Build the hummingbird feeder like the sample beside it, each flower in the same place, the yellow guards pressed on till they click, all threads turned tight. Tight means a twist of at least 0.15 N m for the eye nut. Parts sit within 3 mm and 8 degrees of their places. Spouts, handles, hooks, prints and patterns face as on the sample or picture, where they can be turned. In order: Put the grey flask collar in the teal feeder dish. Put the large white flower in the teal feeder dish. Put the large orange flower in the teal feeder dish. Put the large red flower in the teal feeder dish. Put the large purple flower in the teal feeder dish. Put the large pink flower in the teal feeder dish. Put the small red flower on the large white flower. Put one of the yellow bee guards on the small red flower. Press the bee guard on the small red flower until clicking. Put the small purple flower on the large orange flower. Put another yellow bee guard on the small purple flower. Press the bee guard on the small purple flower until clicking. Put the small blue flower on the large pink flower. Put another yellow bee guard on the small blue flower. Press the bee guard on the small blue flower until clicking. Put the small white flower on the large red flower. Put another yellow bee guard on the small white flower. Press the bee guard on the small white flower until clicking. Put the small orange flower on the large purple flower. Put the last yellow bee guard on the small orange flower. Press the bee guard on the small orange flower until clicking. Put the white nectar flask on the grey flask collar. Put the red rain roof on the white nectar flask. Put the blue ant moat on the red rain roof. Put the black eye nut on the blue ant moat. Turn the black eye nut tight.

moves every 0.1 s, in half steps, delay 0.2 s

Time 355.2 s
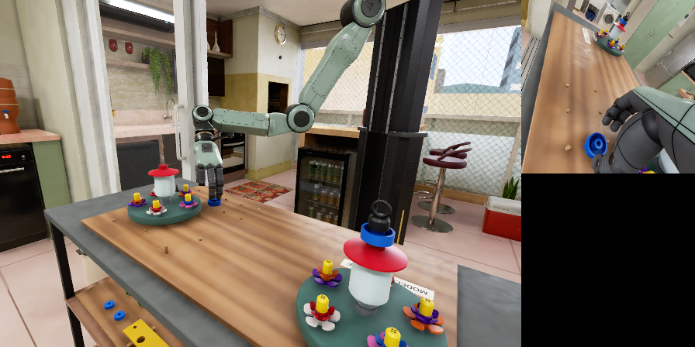C515 R461572453500600499528500404053t519520649i531593650m508592650r487548580e533514492

R501516503t500503500i500498500m500498500
R501528503t500506500i500495500m500495500
R500534500502500501500i500495500m500495500
R500524500t500504500i500494500m500495500
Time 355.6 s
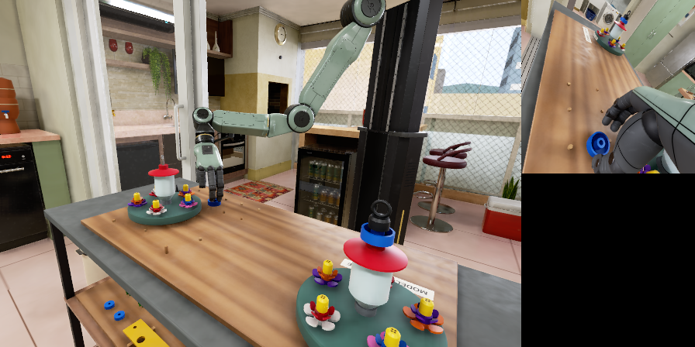C515 R461576453500600500528500404049t519523649i531591650m508590650r487548580e533514492

R500510500t500504500i500494500m500495500
Ri500494500m500495500
Rt500499500i500499500m500495500
Rt500502499i499498499m500499499
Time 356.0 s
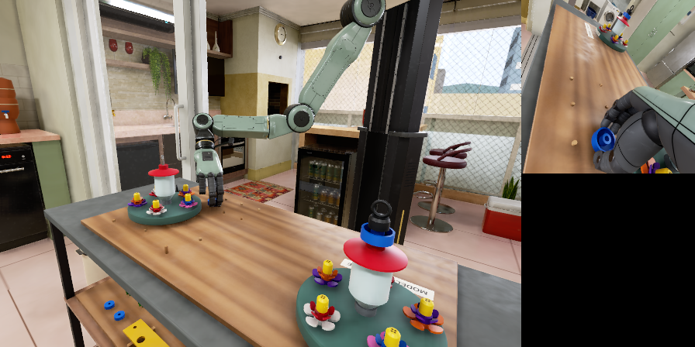C515 R461579453500600500528500404039t519526649i531584650m508584650r487548580e533513492

Rt501507499i499497499m500499499r500501498
Rt501512498i499495499m500498499r500500496
Rm500497499
R500496500i500494499m500495499r500500496
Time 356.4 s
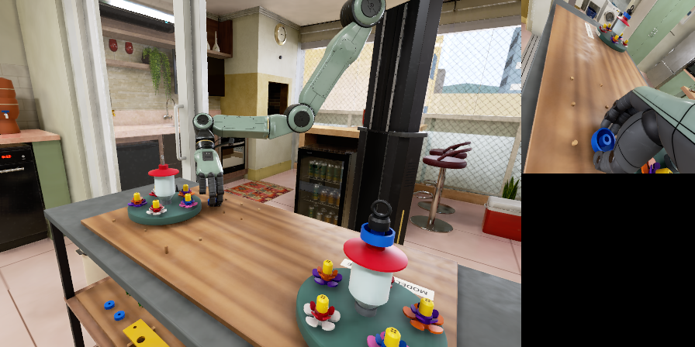C515 R461579453500600500528500404038t520527648i531584650m508584650r487549578e533514492

R500476500500502500500r500500497
R500452500500506500500i499494499r500500497
R498430499500514500500r500501497
R493416496500524500500
